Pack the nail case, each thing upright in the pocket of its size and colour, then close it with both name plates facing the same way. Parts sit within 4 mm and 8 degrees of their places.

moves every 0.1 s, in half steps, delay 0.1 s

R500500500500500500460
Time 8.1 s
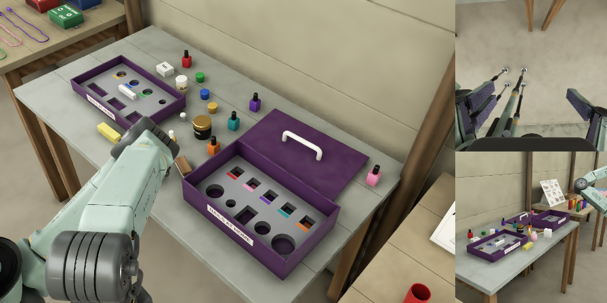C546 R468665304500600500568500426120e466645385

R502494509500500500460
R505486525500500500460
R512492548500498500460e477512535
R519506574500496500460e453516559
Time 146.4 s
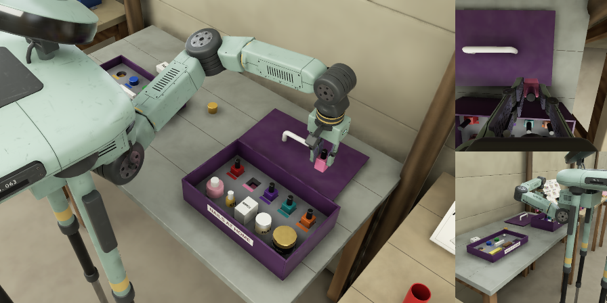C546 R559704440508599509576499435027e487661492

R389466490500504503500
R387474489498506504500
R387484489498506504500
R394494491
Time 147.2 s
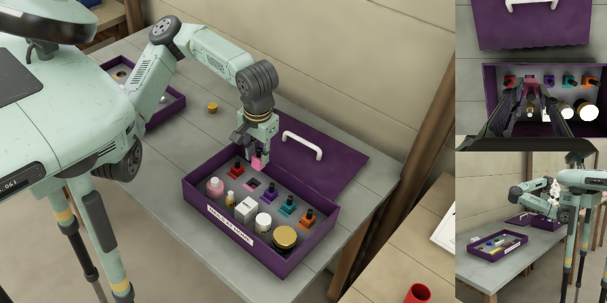C546 R522702437508599509572500431027e465659503

R494564500
R500554500
R500538500
R500518500
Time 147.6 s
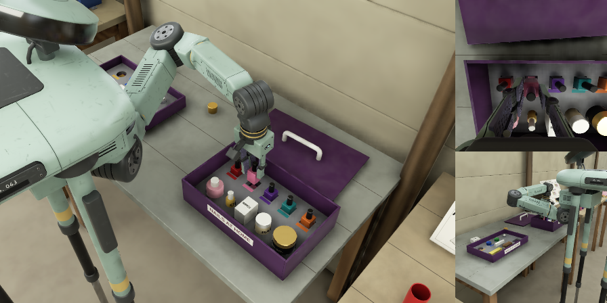C546 R521715437507599508572501431027e465666505

R500506500
hold
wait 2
R500500500
R500504500
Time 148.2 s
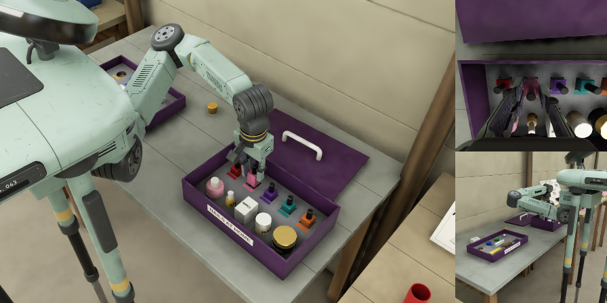C546 R521716437507599508572500431027e465666505

R500508500
R500510500
R500510500
R500510500
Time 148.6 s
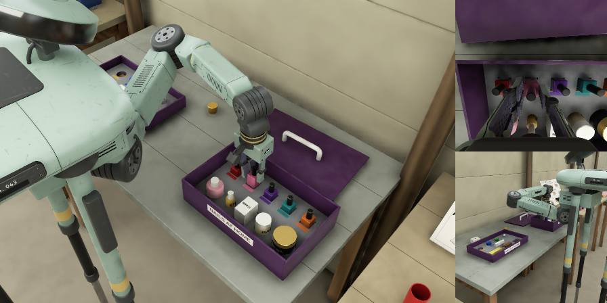C546 R521718437507599508572501431027e465667506

R500512500
R500512500
R500512500
R500512500
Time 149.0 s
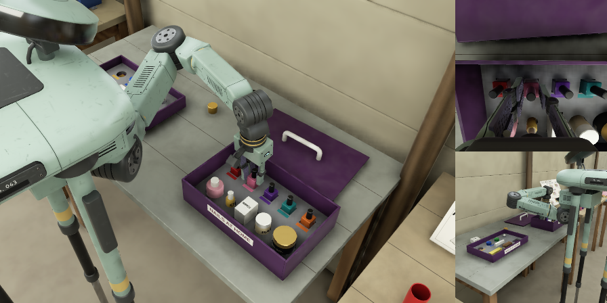C546 R521720437507599508572501431027e465668506

R500510500
R500508500
hold
hold
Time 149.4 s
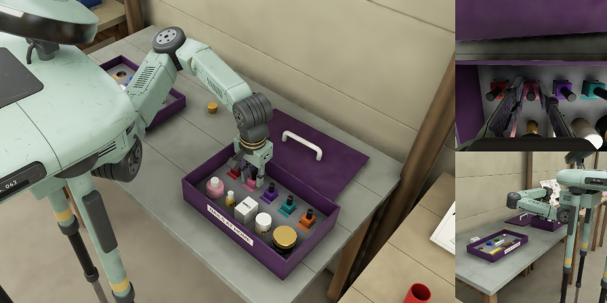C546 R521722437507599508572500431027e465669506

R500502500500502500510
hold
hold
hold
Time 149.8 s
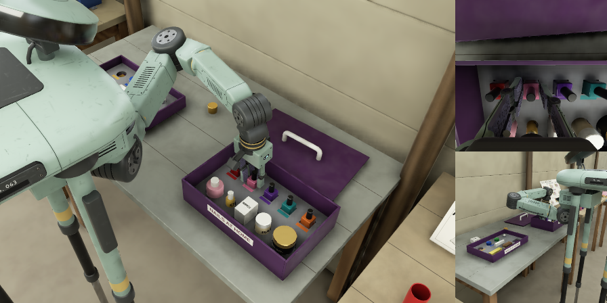C546 R521722437508599508572500430037e465669506

hold
hold
R500480500
R498460501
R498442504
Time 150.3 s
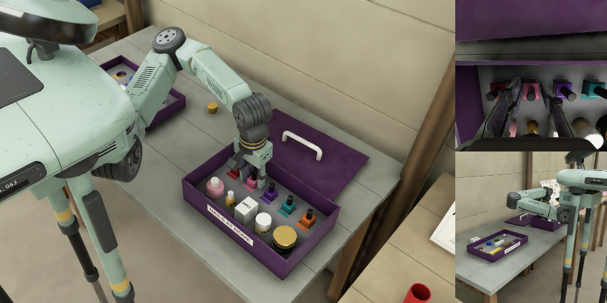C546 R521721437507599508572500430037e465669506

R496436511500498500513
R489446530498498501500e463478506
R482460553e431472512
R473478576497500503500e409490517
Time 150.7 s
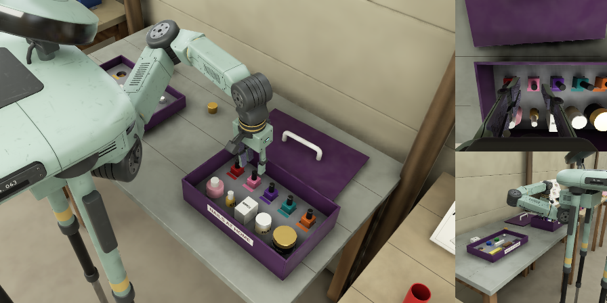C546 R520709440507599508572500431042e461663506

R466488590e395498516
R464496602497500503500e386500511
R464500599498500504500e399510508
R463504601498500504500e406508499
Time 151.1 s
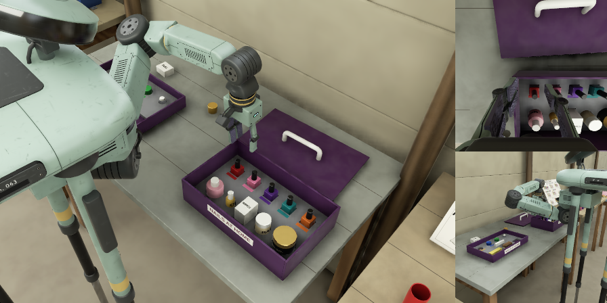C546 R512706460506600505572499431050e434663509

R464506599498500504500e411500492
R466510601498500504500e420510493
R466518601497500503500e426506487
R466526598e433500484
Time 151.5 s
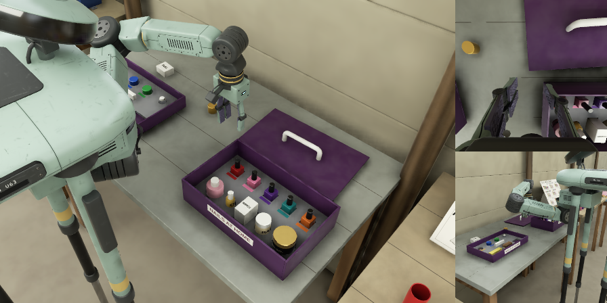C546 R506707479504600503572500430050e421664508

R464526597500498503500e444508487
R464526597500498503500e457524493
R466526595498500504500e465530496
R468524588e473526497
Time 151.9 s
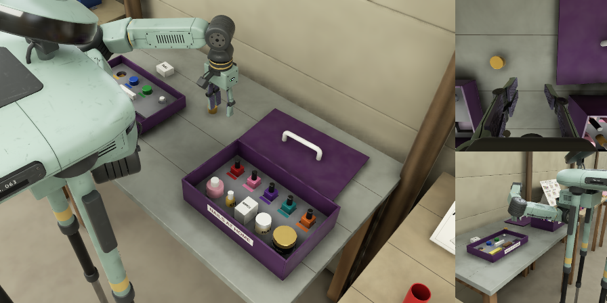C546 R498712499502600501572499431050e408667506

R473522576498500501500e482520497
R478520561
R485520547501500502500
R492512525501500502500
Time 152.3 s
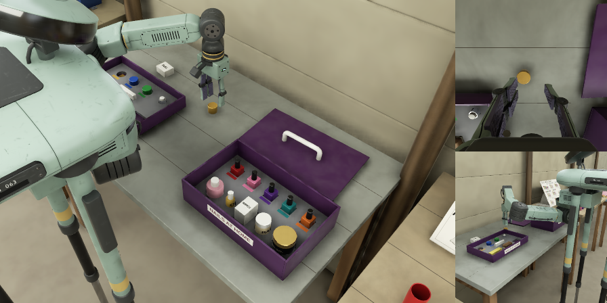C546 R492717516501600499572499431050e403672505

hold
hold
hold
hold
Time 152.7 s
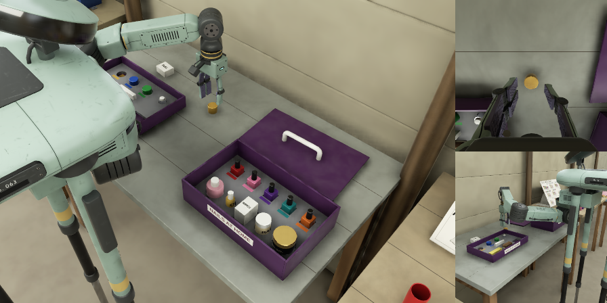C546 R491719519500600499572499431050e403673505

hold
R502500499
hold
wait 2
R500520500500500500491
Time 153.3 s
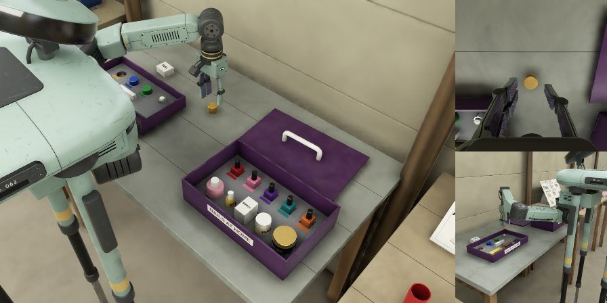C546 R491719519500600500572500431050e403673505

R500540500
R500544500
R500534500
R499518498
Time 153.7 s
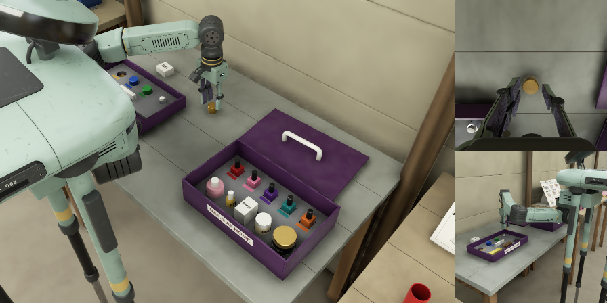C546 R491726519500600500572500431041e403677506

hold
R500500500
R500500500500500500485
hold
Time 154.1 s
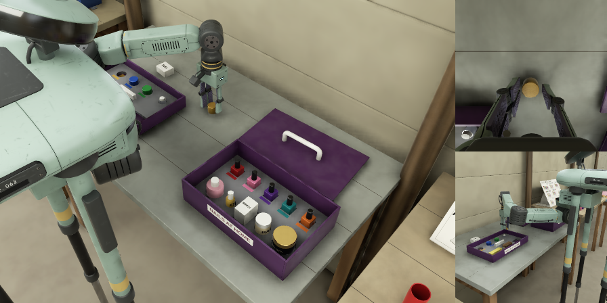C546 R491727519500600500572500431041e402677506

hold
hold
hold
hold
